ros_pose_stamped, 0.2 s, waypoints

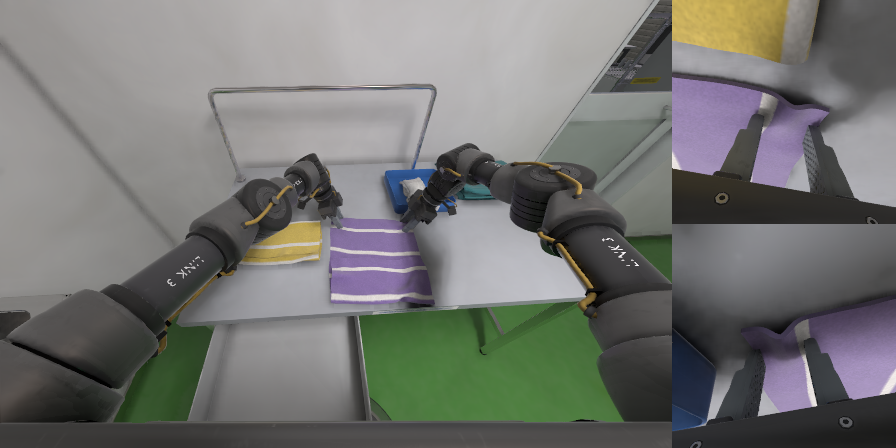R 672 -247 818, 1 40 -92, -100 2 -1, 36. L 689 -14 818, -2 -40 -92, 100 -6 0, 37. Base. Head 0 47. Camera 127 0 1403, 68 0 -73, 0 -100 0
right_pose: {position: {x: 0.6717, y: -0.2467, z: 0.8179}, orientation: {x: -0.686, y: 0.699, z: 0.141, w: 0.148}}
right_gripper: {position: 0.0363}
left_pose: {position: {x: 0.6895, y: -0.0138, z: 0.8179}, orientation: {x: 0.714, y: 0.669, z: -0.148, w: 0.141}}
left_gripper: {position: 0.0368}
base: {forward: 0.0000, left: 0.0000, turn_left: 0.000}
head: {pan: -0.001, tilt: 0.822}

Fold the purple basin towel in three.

right_pose: {position: {x: 0.6697, y: -0.2467, z: 0.8119}, orientation: {x: -0.683, y: 0.702, z: 0.142, w: 0.143}}
right_gripper: {position: 0.0335}
left_pose: {position: {x: 0.6875, y: -0.0138, z: 0.8119}, orientation: {x: 0.712, y: 0.672, z: -0.149, w: 0.142}}
left_gripper: {position: 0.0347}
head: {pan: -0.003, tilt: 0.822}
